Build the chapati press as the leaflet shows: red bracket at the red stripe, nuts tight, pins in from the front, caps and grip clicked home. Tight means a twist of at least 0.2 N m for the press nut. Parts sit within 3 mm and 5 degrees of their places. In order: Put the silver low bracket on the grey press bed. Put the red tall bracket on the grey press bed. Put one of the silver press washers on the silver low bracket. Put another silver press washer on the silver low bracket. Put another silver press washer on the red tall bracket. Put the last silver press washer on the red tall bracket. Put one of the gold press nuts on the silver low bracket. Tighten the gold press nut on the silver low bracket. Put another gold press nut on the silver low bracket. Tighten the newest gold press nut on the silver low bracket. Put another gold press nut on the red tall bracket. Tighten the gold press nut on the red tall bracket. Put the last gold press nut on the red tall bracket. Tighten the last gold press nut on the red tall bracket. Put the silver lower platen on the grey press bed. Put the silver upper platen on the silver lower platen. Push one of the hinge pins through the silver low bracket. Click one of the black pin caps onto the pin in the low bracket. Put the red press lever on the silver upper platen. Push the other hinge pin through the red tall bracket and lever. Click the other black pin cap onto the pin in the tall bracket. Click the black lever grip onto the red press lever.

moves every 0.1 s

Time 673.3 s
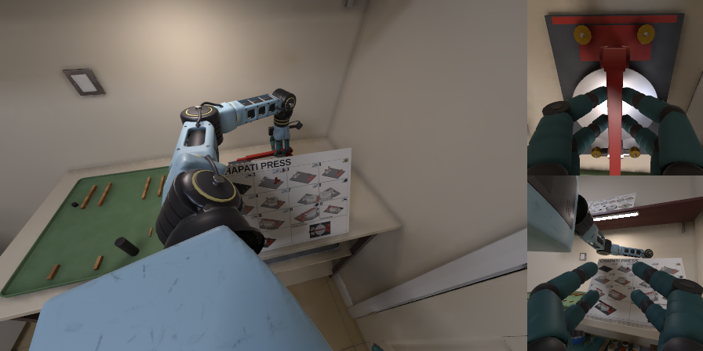C546 R548609242454450573586494550036t519474631i519526631m481526631r481473631e586583149 L516618402499600500528501404009t518512630i519487631m481488630r481513630e461559350 E563546

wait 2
L499499499499500500500
L499500499
L499501499
L499503498
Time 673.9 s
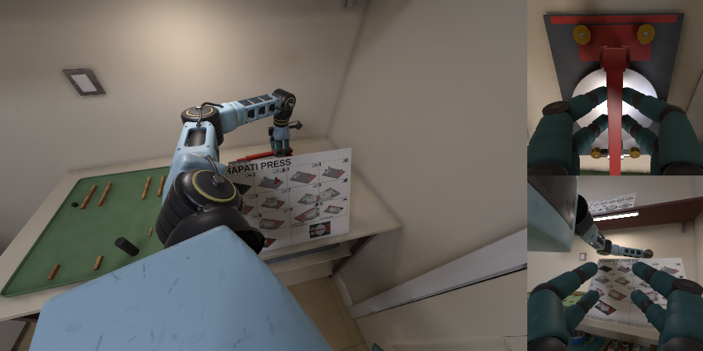C546 R548609242454450573586494550036t519474631i519526631m481526631r481473631e586583149 L516619403499600499528500404009t518512630i519487631m481488630r481513630e461559350 E563546

L499504498
L500505498
L500505499
L500505499
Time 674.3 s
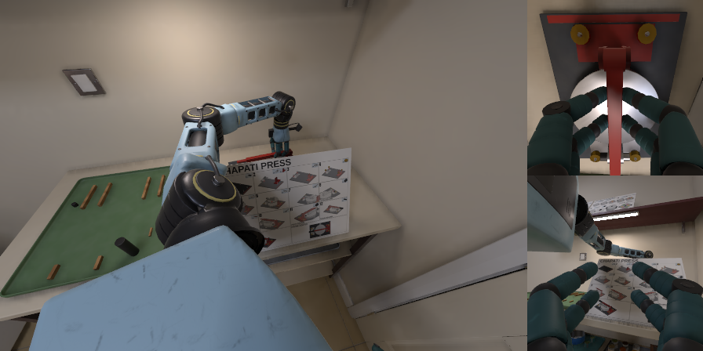C546 R548609242454450573586494550036t519474631i519526631m481526631r481473631e586583149 L516621403499600499528500404009t518512630i519487631m481488630r481513630e461559350 E563546

L499505499
L499505498
L499505498
L499505498
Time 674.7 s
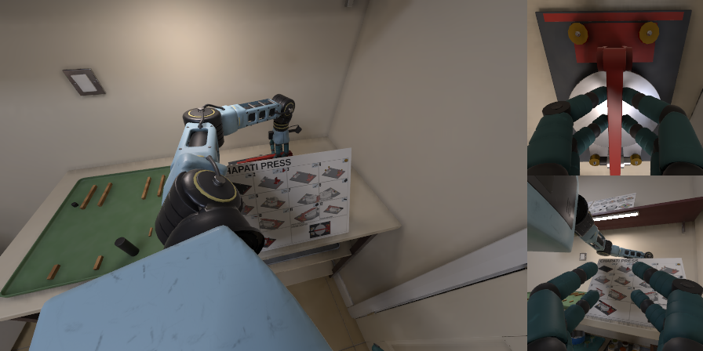C546 R548609242454450573586494550036t519474631i519526631m481526631r481473631e586583149 L516624403499600499528500404009t518512630i519487631m481488630r481513630e462560350 E563546

L499505498
L500505498
L500503499
L500501499
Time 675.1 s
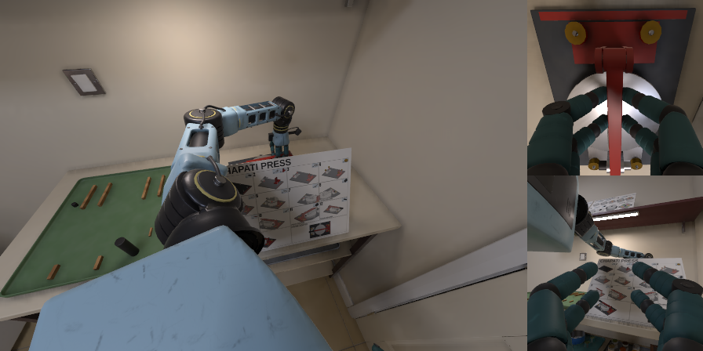C546 R548609242454450573586494550036t519474631i519526631m481526631r481473631e586583149 L516626403499600499528500404009t518512630i519487631m481488630r481513630e462560350 E563546

hold
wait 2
L499500499t501480490i500534477m500533478r500470482
Lt500493497i500513494m500513494r500489495
Lt500501500i500499500m500499500r500501500
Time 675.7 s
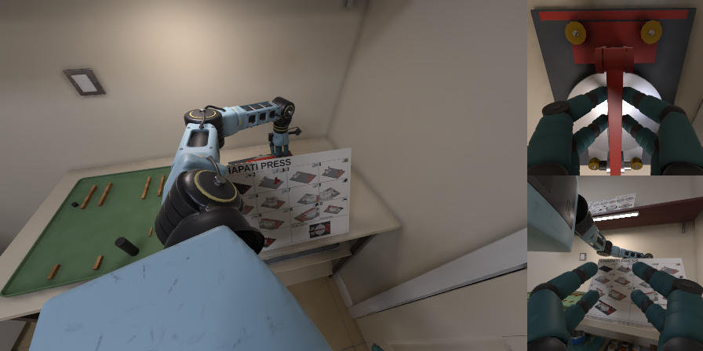C546 R548609242454449573586494550036t519474631i519526631m481526631r481473631e586583150 L516626403499600500528500404011t519513630i519487631m481487630r481514630e462560350 E563546

Lt499503500i500497500m500497500r500503500
Lt500504500i500495500m500495500r500504500
Lt500510500i500490500m500490500r500509500
Lt500510501r500509500
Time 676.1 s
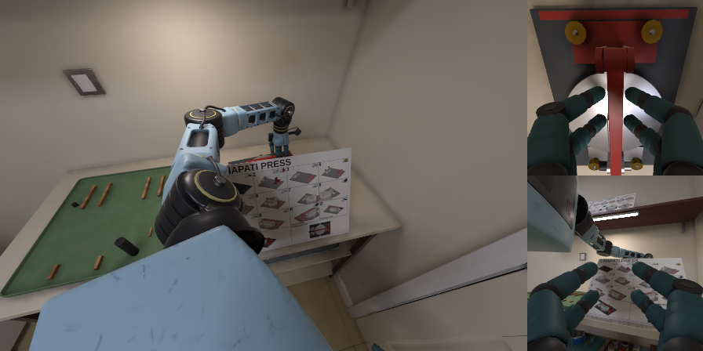C546 R548609242454450573586494550036t519474631i519526631m481526631r481473631e586583150 L516626403499600499528500404025t518520630i519480631m481480631r481520630e462561350 E563546

Lt500506501i500494500r500506500
Lr500503501
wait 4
L500499499
hold
hold
hold
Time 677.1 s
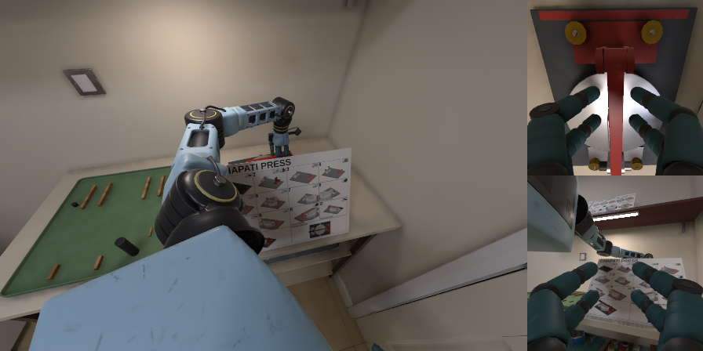C546 R548609242454450573586494550036t519474631i519526631m481526631r481473631e586583150 L516626403499600499528500404032t518524631i519476631m481476631r481525631e462561350 E563546

L500486498
L500472498
L500458498
L500454498
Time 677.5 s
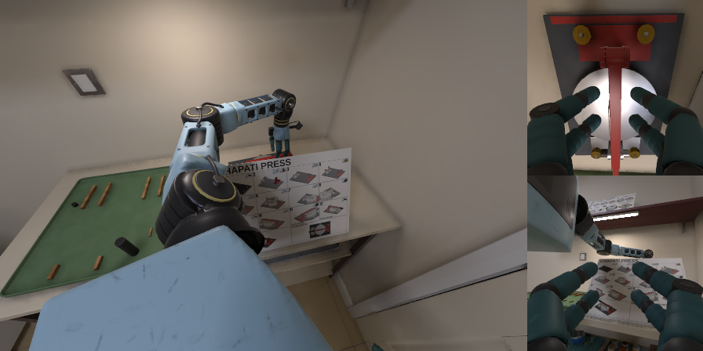C546 R548609242454449573586494550036t519474631i519526631m481526631r481473631e586583150 L516617403499600500528500404032t518524631i519476631m481476631r481525631e461559350 E563546

L500466498
L500481498
L499494499500500500500
hold
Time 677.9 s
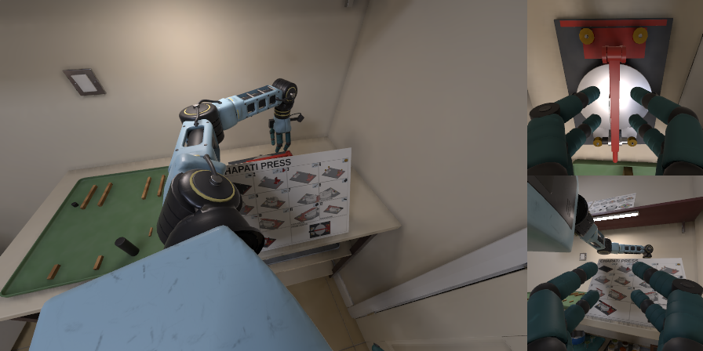C546 R548609242454450573586494550036t519474631i519526631m481526631r481473631e586583150 L516611403499600500528500404032t518524631i519476631m481476631r481525631e461557350 E563546

hold
hold
B504499500
B514498500
